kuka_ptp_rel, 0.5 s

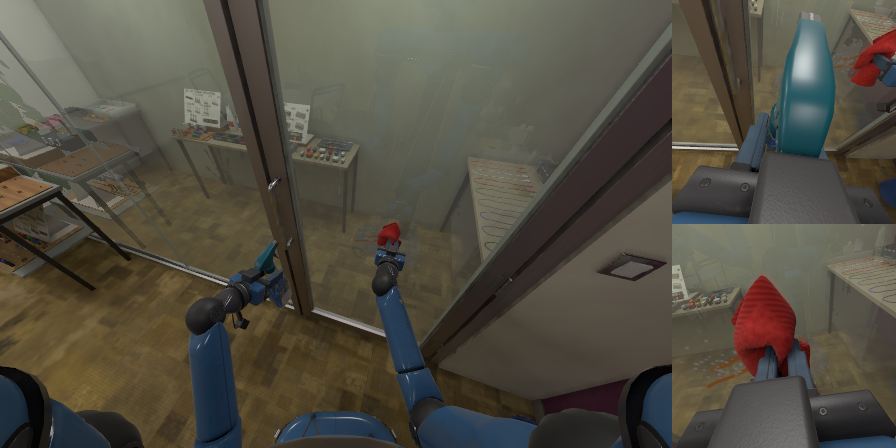R joints -11 4 96 -54 -37 54, 663 -216 290, 93 -32 -20, -32 -95 1, 14. L joints 14 -12 138 35 -74 -33, 489 189 357, 79 -38 -48, -43 -90 0, 38. Torso joints 757. Base. Camera 112 0 936, 71 0 -71, 0 -100 0

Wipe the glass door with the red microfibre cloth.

R: PTP_REL {A1 -10.13, A2 8.23, A3 -15.14, A4 -14.48, A5 -5.53, A6 17.09}
R: GRIP(9.0)
L: GRIP(27.9)
